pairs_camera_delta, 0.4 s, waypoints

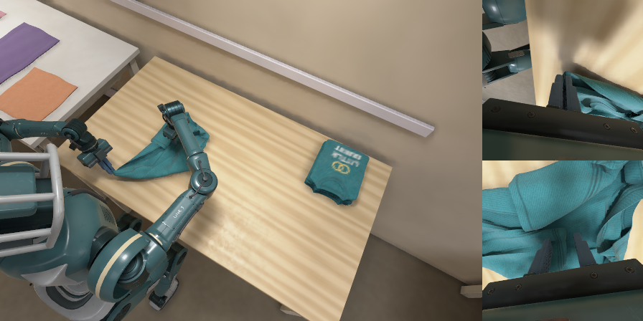R -272 -97 1164, -15 40 90, 52 -75 42, 37. L -520 39 1080, 28 70 66, 50 -69 52, 3. Base. Camera 1844, 3 -46 -89

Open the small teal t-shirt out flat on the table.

R: position x=+0 y=+10 z=+21 rotation rx=-0.1 ry=+0.3 rz=-0.2 | L: position x=+0 y=+0 z=+0 grip=+3 | base forward=+0 left=+0 turn_left=+0.0
